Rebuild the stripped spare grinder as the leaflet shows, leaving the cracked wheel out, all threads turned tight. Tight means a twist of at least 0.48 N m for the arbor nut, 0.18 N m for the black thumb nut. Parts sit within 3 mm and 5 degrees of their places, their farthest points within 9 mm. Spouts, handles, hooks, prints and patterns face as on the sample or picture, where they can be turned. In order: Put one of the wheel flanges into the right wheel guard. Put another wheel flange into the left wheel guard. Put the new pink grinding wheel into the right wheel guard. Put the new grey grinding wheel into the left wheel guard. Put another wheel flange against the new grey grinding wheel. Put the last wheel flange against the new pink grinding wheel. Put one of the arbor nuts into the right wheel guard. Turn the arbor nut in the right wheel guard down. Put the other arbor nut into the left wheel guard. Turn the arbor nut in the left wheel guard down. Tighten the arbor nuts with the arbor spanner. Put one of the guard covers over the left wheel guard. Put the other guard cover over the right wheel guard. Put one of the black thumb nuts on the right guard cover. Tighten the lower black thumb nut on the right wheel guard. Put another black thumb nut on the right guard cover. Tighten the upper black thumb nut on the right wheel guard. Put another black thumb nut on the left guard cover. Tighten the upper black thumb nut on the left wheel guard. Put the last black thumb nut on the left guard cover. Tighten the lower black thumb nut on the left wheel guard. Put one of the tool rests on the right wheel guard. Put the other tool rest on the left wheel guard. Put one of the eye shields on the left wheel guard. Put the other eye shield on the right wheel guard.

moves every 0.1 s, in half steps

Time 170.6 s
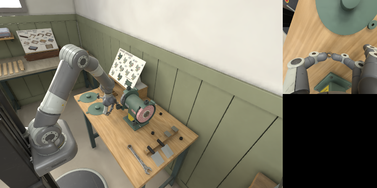C536 R444710470498600495531505595012t500480658i530608669m500515659r470608670e425569411

R470412459479480509500t500505497i500496503m500493497r500495502
R470410456475478512500t500506497i500494503r500495502
R471412455475476512500t500507497i500493504m500492496r500495503
R468414455475476512500i500494503m500491496r500494503
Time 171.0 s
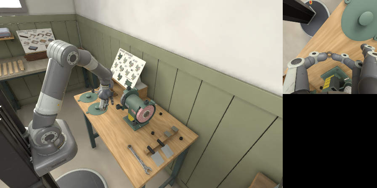C536 R437691460493597478514523596011t500481658i530601673m500515660r470602673e418562403

R468414455473474510500i500494503r500494503
R470416459473474510500
R473416462475474512500i500496502r500497502
R477414464475472512500
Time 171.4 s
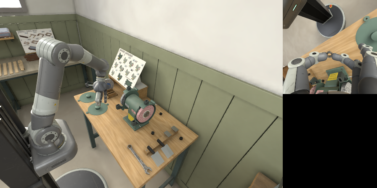C536 R431672451492591460492540591011t500481658i530596676m500515660r470597675e411558398

R481412467474472509500
R487410476474472509500
R494408484475472507500
R506408495475472504500
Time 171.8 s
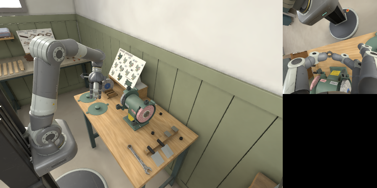C536 R429651445498583444471553580011t500481658i530595676m500515660r470596676e407557396

R519408508473472503500
R535420530474470502500
R551440549474470499500
R559472559475472494500
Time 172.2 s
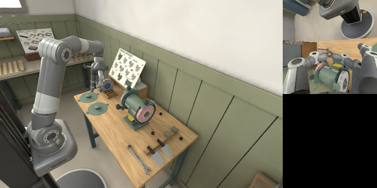C536 R438635453511572431455565561011t500481658i530595676m500515660r470596676e409560404

R562508568476472493500
R561536570476472488500
R556554569477472484500
R552566566478472482500e492564587
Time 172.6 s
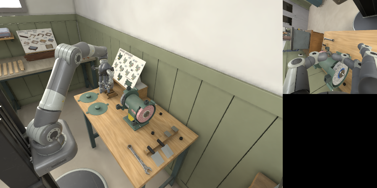C536 R451643467531558424452578540011t500481658i530595676m500515660r470596676e412572424

R548572561481472479500
R546576559483474476500
R545580558484476474500
R546580557485478472500
